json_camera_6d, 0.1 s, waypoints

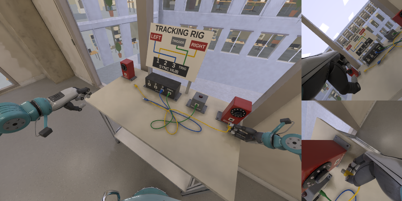R 432 141 571, -63 -39 67, 29 69 67, 9, tips 14 35 124, 24 58 125, 7 58 126. L -291 3 488, 24 20 95, -50 87 -5, 16, tips 17 -25 107, 17 -68 108, 6 -43 74. Base. Head 0 46. Camera 570, 0 -70 -72
{"right": {"position": [0.432, 0.141, 0.571], "rotation": [0.722, -0.615, 0.318, 0.290, 0.686, 0.667], "gripper": 0.009, "thumb": [0.014, 0.035, 0.124], "index": [0.024, 0.058, 0.125], "middle": [0.007, 0.058, 0.126]}, "left": {"position": [-0.291, 0.003, 0.488], "rotation": [0.834, 0.460, -0.304, -0.497, 0.866, -0.053], "gripper": 0.016, "thumb": [0.017, -0.025, 0.107], "index": [0.017, -0.068, 0.108], "middle": [0.006, -0.043, 0.074]}, "base": [0.000, 0.000, 0.000], "head": [0.001, 0.802]}

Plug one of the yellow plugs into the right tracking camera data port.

{"right": {"position": [0.440, 0.140, 0.578], "rotation": [0.741, -0.518, 0.428, 0.077, 0.699, 0.711], "gripper": 0.000, "thumb": [0.017, 0.057, 0.116], "index": [0.022, 0.048, 0.120], "middle": [0.005, 0.049, 0.121]}, "left": {"position": [-0.290, 0.002, 0.488], "rotation": [0.834, 0.460, -0.304, -0.497, 0.866, -0.053], "gripper": 0.016, "thumb": [0.017, -0.025, 0.107], "index": [0.017, -0.068, 0.107], "middle": [0.006, -0.044, 0.074]}, "base": [0.000, 0.000, 0.000], "head": [0.009, 0.801]}
